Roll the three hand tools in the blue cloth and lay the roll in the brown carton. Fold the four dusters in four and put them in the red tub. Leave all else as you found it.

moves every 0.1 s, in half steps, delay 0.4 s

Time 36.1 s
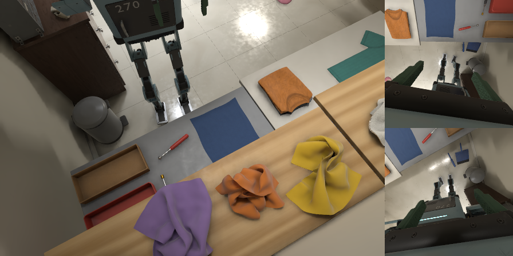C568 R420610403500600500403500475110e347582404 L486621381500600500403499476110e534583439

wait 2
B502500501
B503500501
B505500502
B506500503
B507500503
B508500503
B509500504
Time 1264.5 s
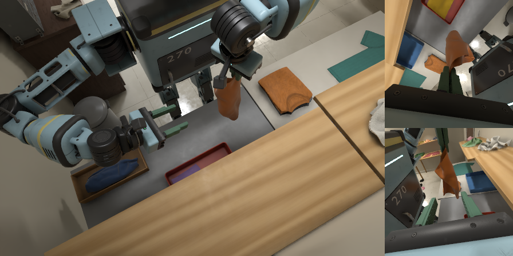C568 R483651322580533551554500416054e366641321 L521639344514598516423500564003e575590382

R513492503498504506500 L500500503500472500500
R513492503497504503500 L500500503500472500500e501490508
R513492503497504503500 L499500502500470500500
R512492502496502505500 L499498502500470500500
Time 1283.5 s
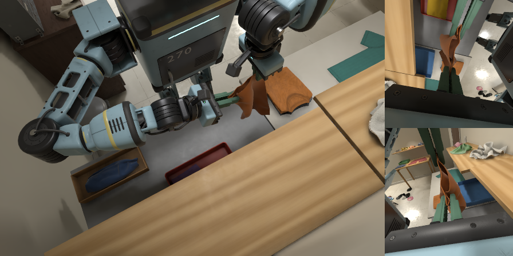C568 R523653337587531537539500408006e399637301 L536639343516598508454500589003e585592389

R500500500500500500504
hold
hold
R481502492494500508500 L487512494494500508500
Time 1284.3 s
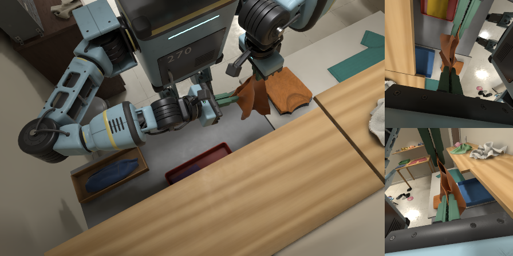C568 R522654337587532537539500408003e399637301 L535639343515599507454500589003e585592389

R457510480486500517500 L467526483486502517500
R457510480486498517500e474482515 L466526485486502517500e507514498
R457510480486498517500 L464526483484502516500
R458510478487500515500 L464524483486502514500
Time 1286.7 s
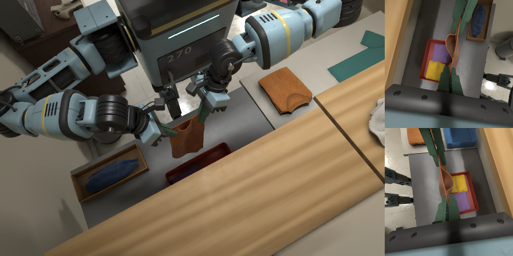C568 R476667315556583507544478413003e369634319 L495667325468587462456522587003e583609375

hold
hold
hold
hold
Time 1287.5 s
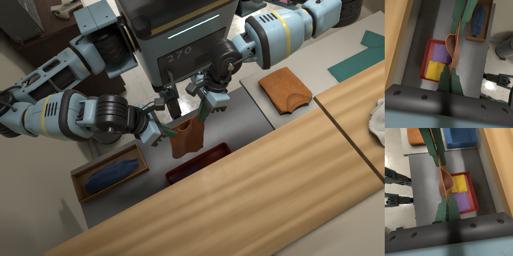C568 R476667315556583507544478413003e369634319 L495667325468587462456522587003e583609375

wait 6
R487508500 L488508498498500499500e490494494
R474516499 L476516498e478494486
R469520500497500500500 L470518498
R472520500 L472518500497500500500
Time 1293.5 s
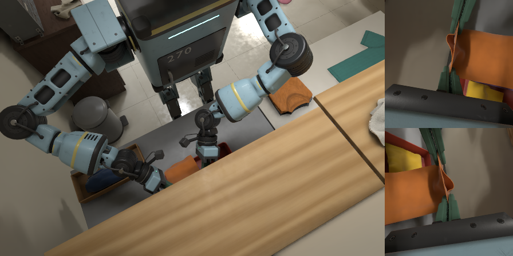C568 R478708275577550462527419448003e368651321 L497708284492552415473581552003e560637357

R510506479 L511506481497500497500
R508506478498500499500 L511506481
R510502479 L510504479498500499500
R508504481498500499500 L510504482
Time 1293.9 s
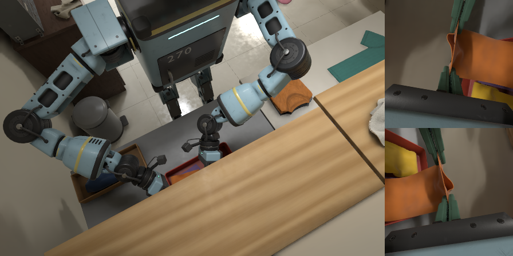C568 R480709271578548460525417451003e370654319 L499710280493549413475583549003e561642358

R505502488 L506502490
hold
hold
hold
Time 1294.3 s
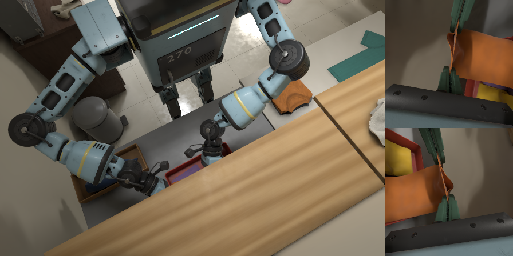C568 R482710265579546459524416452003e373655317 L502711275493548412476584548003e561644358

hold
R500500500
hold
hold
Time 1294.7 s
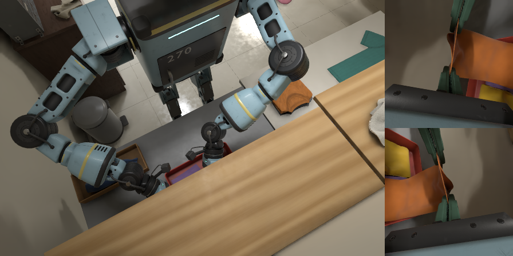C568 R483711264579546459524415452003e374656316 L503711273494548412476585548003e561644358

hold
hold
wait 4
R502512494506500502500 L504510495505500504500
R505524491510500506500 L505522491510500506500
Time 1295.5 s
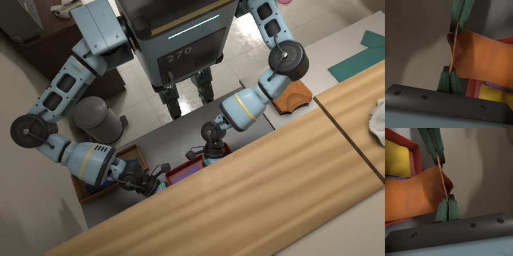C568 R483711264579546459524415452003e374656316 L503711273493548412476585548003e561644358

R506528490515500507500 L506530490513500506500
R504528493515500507500 L505530491515500507500
R503528497515500507500 L504528495515500507500
R500528497514500509500 L503528497515500507500
R498530499514500509500 L503530497515500507500e500518500
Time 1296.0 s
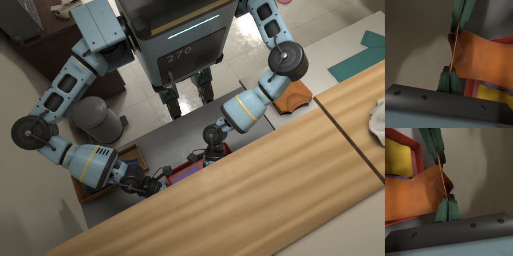C568 R484714263578550461526419448003e377654314 L503714272492552415474581552003e561645358

R502532501515500507500 L501532498515500507500e502520501
R502532504516500509500 L503532500515500507500e499516502
R502526504515500507500 L502526501515500507500e496512502
R498522506512500507500 L499522504513500506500e499512502
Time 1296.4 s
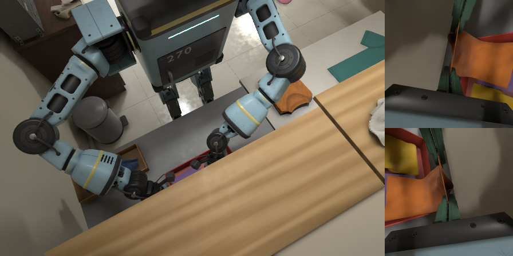C568 R484720262574558467531427439003e383648309 L504721271489560421469573561003e560647357

R494522510510500506500 L497520510510500506500e502514501
R491516516507500504500 L491516516507500504500e503510503
R489512525507500504500 L489512522507500504500
R486516530507500504500 L488516527507500504500
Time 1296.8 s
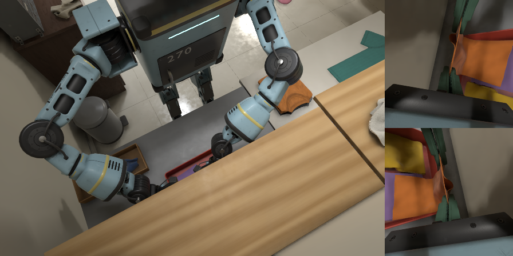C568 R484727262571566474535436432003e392641304 L504727271485568428466564568003e559651358

R488514527506500502500 L489514522506500502500
R488516524506500502500 L488516521506500502500
R489518522507500504500 L489516519507500504500
R490520521507500504500 L492518519507500504500
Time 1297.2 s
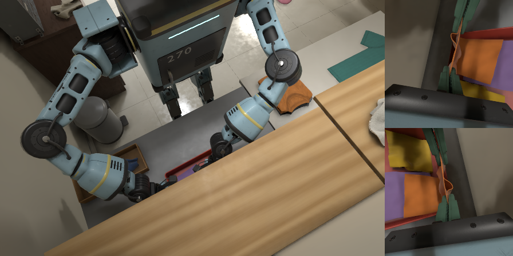C568 R482730267569569478537441428003e394638302 L502731275483572433463559572003e560653358

R492518519505500504500 L492520519506500502500
R490520521505500504500 L490520518506500502500
R490520518506500502500 L491520516506500502500
R493522515507500504500 L493522515506500505500
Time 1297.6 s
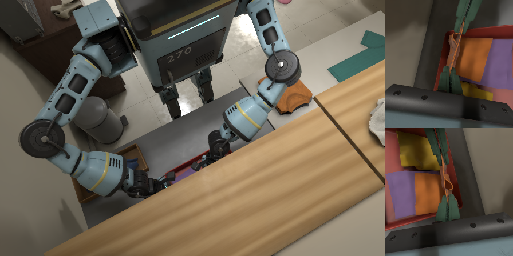C568 R480734272567572482538445425003e393639303 L500734279482575436462554575003e560655359

R493524515507500504500 L494524513506500505500
R494524513507500504500 L495524512507500504500
R493524512506500502500 L494522510506500502500
R496514507503500503500 L496514507504500501500
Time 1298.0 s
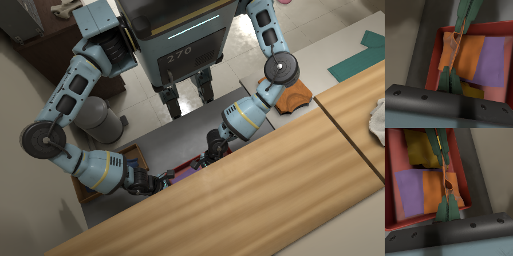C568 R478739276565574485539450423003e393641303 L498739283480577440461550577003e560657359

hold
hold
R500500500
R500502500
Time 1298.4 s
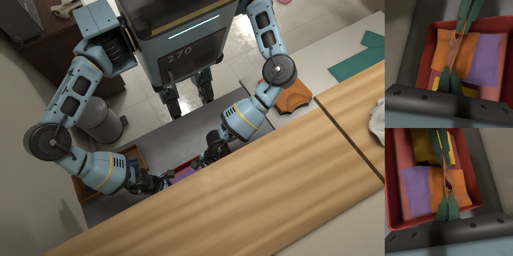C568 R476744279564576488540454421003e395641302 L497744285478579443460546579003e559660359

R497506503 L499508502e496500499
R496512505500500503500 L496514505e494506500
R495516506 L496518507502500501500e496510502
R496516507500502503500 L496518507
R496514507500502503500 L496518507502500501500
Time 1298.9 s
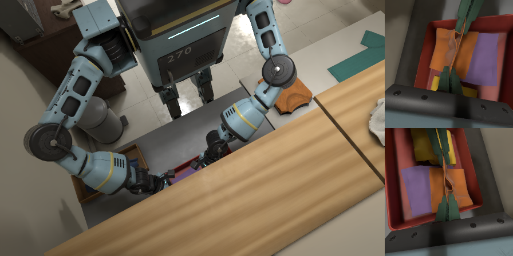C568 R476744279563576488540455420003e396642302 L497744286478580444460545580003e559660359

R496514507500502503500 L498516506
hold
L499502502
L499500502
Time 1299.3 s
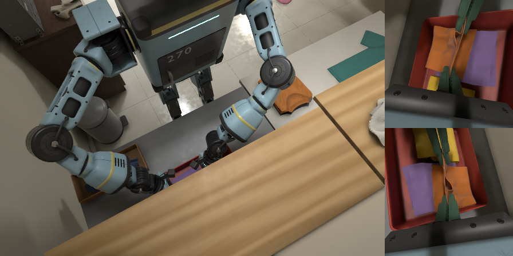C568 R476747280562577488541455420003e395645302 L496747287478580444460545580003e558662360

hold
R500500500500500500523 L500500500500500500523
hold
L500500500
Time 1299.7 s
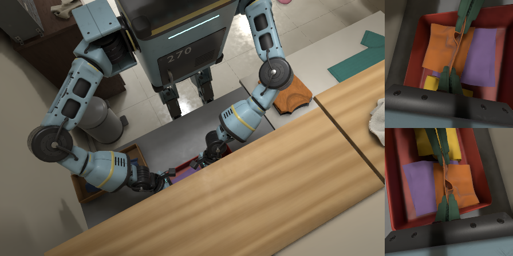C568 R475749281561578487540456420003e394647303 L496750288477580444459544580003e557664360

hold
hold
hold
hold
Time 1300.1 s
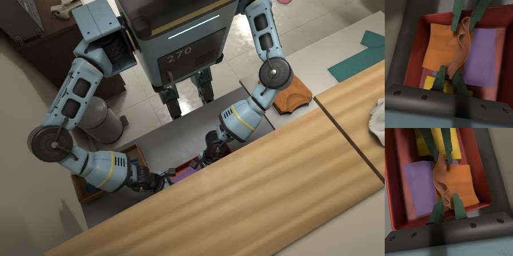C568 R475749281561578487540456420025e394647303 L496750288477580444459544580024e557664360

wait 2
R491488508 L500488513
R480476517 L501476527
R476470519 L501470530
R477470518 L500472528
R478468513 L502470525
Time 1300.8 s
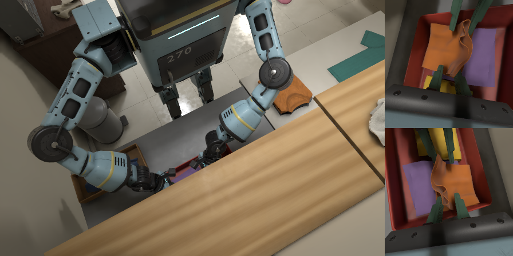C568 R475749281561578487540456420026e394647303 L496750288477580444459544580026e557664360

R481468510 L504470524
R483468511 L503466521
R483466511 L503464521e518468500
R484464510 L505464519
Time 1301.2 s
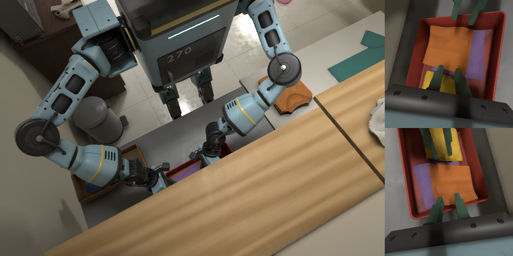C568 R470742284561578487540456420026e387642306 L496744294477580444459544580026e563660361

R486464507 L506464518
R488464508e463500529 L506462515
R489466507e461506530 L505462512
R495478503 L504476508
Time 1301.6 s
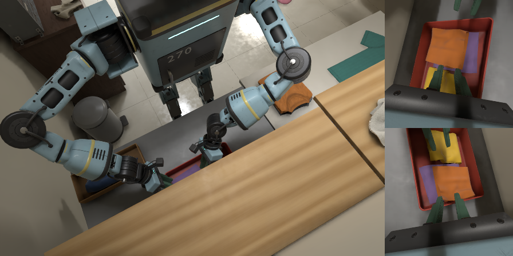C568 R466734287561578487540456420026e380637310 L497735300477580444460544580026e568655361

hold
hold
hold
R479468516507512504529e459514539 L502480528505502507519
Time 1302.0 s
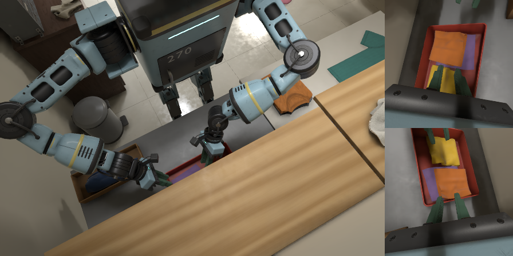C568 R463727289561578487540456420026e372637316 L498727303477580444459544580026e572649362

R456436534516524509500e424528578 L508460556508504515500
R448422537517528511500e426528584 L511452564509504518500
R452426533517528511500e447520573 L513458563511504517500
R458426519517528511500 L516456553511504517500
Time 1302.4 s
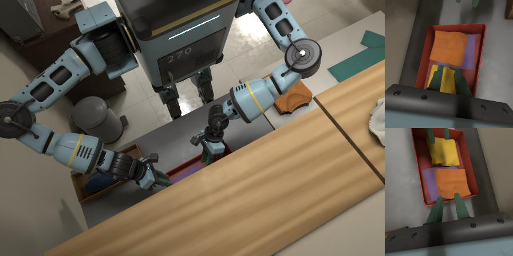C568 R463726289560579488540457419026e371637317 L498727304477580445459543580026e573648362

R461424509518528510500 L521454546511502517500
R466422500515530507500 L525458542509502518500
R471418491510532503500 L529454537504500517500
R473412485507534501500 L534452534501496517500
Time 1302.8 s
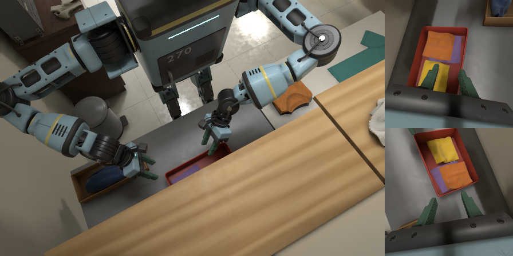C568 R452709296551585486524470408055e356643334 L501717317465580452457532584045e584642368

R474408481507534501500 L535452532501494517500
R473408480504534501500 L537452531501496517500e546472560
R473408480504534501500 L538452532501496517500
R474414478506534500500 L537456528501494517500
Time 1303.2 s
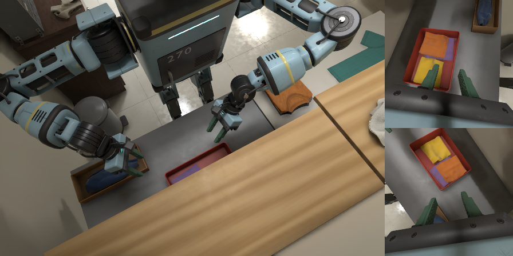C568 R444691296544588483503480402055e352644341 L507707326455577455453522586045e596636378

R474420478504534498500 L533460525501494517500
R474432478503534500500 L530464520501496517500
R472440477503534500500 L527468518501496517500
R478452471502534494500 L522476514501496514500
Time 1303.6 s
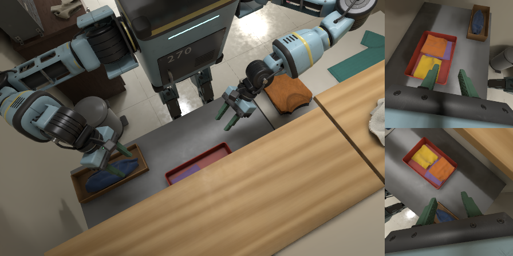C568 R438670292538589475477483404055e352643342 L515696333447571454448515584045e607631391

R483460465499532489500 L518480513498496512500
R487466453497530487500 L516482509497496510500
R494466442497530487500 L516482509497496510500
R499470429496532486500 L515482507498498509500
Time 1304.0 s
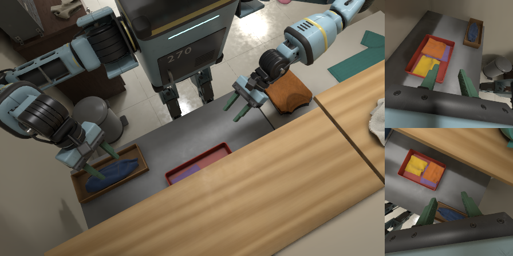C568 R432656287532589468453486413055e353640339 L521688338440564452443507582045e614628405

R504472420495532488500 L513486506498498509500
R508476413495532488500 L512488505498496509500
R510480407496530486500 L509490505497496510500
R514486402496530486500e533470460 L507492504497496510500
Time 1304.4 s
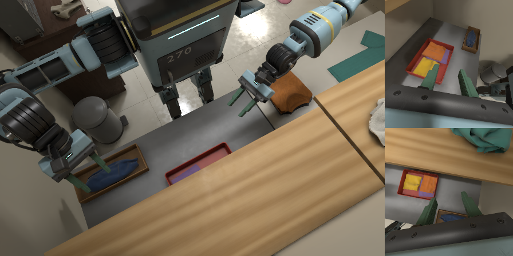C568 R430648276532586460433491427055e355637337 L525684340436558449440504580045e617628413

R513490407495530488500e535470464 L504494501498498509500
R508494441495518493500e521482478
L500500500500500503500
hold
